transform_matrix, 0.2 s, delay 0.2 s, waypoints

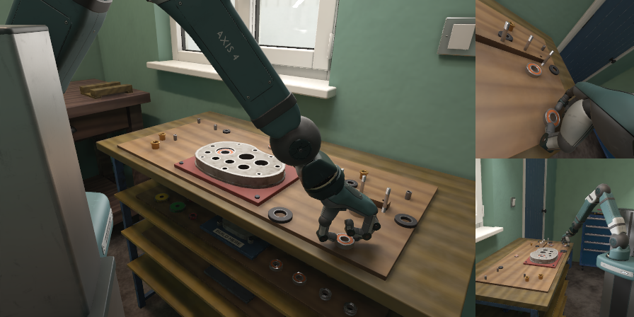R -32 -525 14, 0 0 -100, -20 -98 0, 17, tips 17 23 107, 17 68 108, 6 44 68. Base. Camera -421 -224 385, 88 -22 -41, -24 -97 1
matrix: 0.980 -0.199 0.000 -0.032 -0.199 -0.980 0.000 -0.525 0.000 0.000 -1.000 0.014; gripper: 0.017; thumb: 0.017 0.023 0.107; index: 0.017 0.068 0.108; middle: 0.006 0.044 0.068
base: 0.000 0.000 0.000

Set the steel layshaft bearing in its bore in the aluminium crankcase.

matrix: 0.979 -0.206 0.003 -0.022 -0.206 -0.979 -0.002 -0.523 0.003 0.001 -1.000 0.029; gripper: 0.003; thumb: 0.018 0.030 0.104; index: 0.018 0.060 0.105; middle: 0.006 0.044 0.065
base: 0.000 0.000 -0.001
